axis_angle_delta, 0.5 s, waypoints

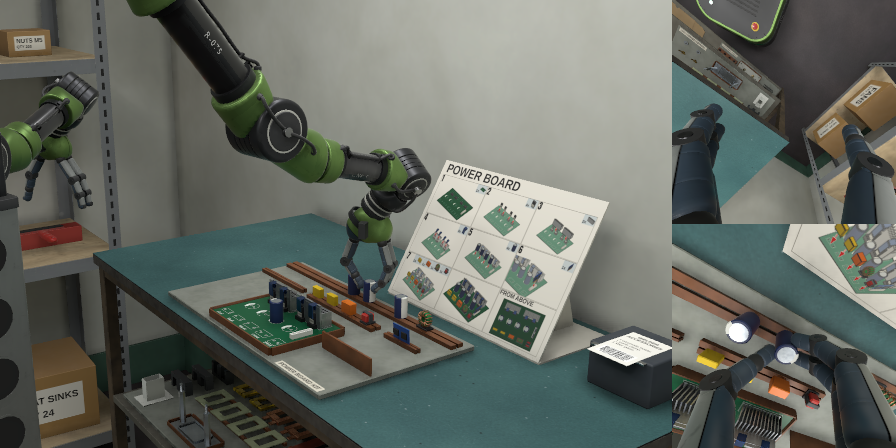R 600 -231 58, 0 0 -100, 34 -94 0, 15, tips 0 -16 145, 12 16 146, -12 16 147. L 324 412 175, 0 0 -100, -35 94 0, 126, tips 0 75 145, 12 -74 147, -12 -74 147. Base. Camera -685 -1256 654, 73 63 -28, 65 -76 0

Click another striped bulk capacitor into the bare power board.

right position: -0.3 0.2 1.7; rotation: -0.24 -0.90 0.37 8.3; gripper: 0.0; thumb: 0.0 1.6 -0.7; index: 0.0 -1.3 -0.5; middle: 0.0 -1.4 -0.6
left position: 0.0 0.0 0.0
base: 0.0 0.0 0.0
